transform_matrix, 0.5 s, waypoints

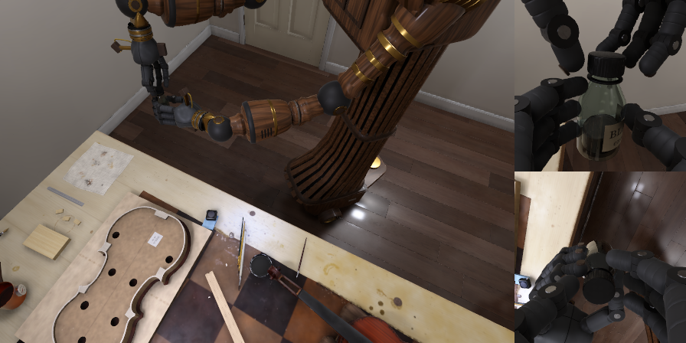R 734 -31 255, 8 20 -98, -33 -92 -22, 38, tips 0 -28 145, 23 14 144, 0 28 146, -23 28 147. L 728 -10 205, 64 -77 -9, -77 -61 -19, 34, tips 0 27 144, 23 -19 146, 0 -25 147, -23 -25 146. Camera 632 699 847, -15 -50 -85, -96 30 0
right matrix: 0.942 -0.327 0.075 0.734 -0.335 -0.920 0.202 -0.031 0.003 -0.215 -0.977 0.255; gripper: 0.038; thumb: 0.000 -0.028 0.145; index: 0.023 0.014 0.144; middle: 0.000 0.028 0.146; ring: -0.023 0.028 0.147
left matrix: -0.084 -0.766 0.637 0.728 -0.190 -0.615 -0.765 -0.010 0.978 -0.186 -0.094 0.205; gripper: 0.034; thumb: 0.000 0.027 0.144; index: 0.023 -0.019 0.146; middle: 0.000 -0.025 0.147; ring: -0.023 -0.025 0.146

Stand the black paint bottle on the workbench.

right matrix: 0.996 -0.040 0.076 0.721 -0.055 -0.977 0.208 -0.029 0.066 -0.211 -0.975 0.255; thumb: 0.000 -0.029 0.145; index: 0.023 0.026 0.146; middle: 0.000 0.027 0.147; ring: -0.023 0.028 0.146
left matrix: -0.083 -0.766 0.637 0.728 -0.190 -0.615 -0.765 -0.010 0.978 -0.185 -0.095 0.205; gripper: 0.020; thumb: 0.000 -0.003 0.132; index: 0.023 -0.004 0.140; middle: 0.000 -0.007 0.141; ring: -0.023 -0.010 0.141
